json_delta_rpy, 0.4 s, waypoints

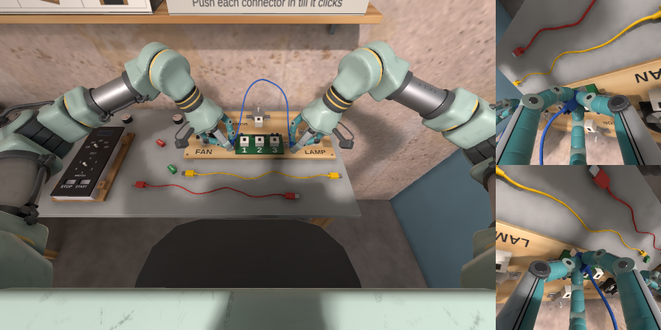R 466 -135 100, 0 37 -93, -1 93 37, 5, tips 0 -4 144, 14 6 145, -12 5 146. L 469 59 101, -2 -43 -90, 0 90 -43, 8, tips 0 5 144, 13 -8 146, -13 -8 146. Base. Head 0 54. Camera 99 0 520, 58 0 -82, 0 -100 0

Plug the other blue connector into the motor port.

{"right": {"position": {"x": 44.2, "y": 32.9, "z": -10.8}, "rotation": {"roll": 11.8, "pitch": -1.3, "yaw": -0.1}, "grip": 0.11, "thumb": {"thumb_x": 0.0, "thumb_y": 2.2, "thumb_z": -0.9}, "index": {"index_x": -35.9, "index_y": -9.0, "index_z": -27.0}, "middle": {"middle_x": 36.0, "middle_y": -9.0, "middle_z": -28.0}}, "left": {"position": {"x": 66.8, "y": -84.3, "z": -13.4}, "rotation": {"roll": -16.2, "pitch": 0.4, "yaw": 0.3}, "grip": 0.10, "thumb": {"thumb_x": 0.0, "thumb_y": -7.8, "thumb_z": -4.7}, "index": {"index_x": -33.8, "index_y": 8.5, "index_z": -24.0}, "middle": {"middle_x": 34.2, "middle_y": 8.4, "middle_z": -24.5}}, "base": {"forward": 0.0, "left": -0.2, "turn_left": 0.0}, "head": {"pan": -0.1, "tilt": -0.1}}
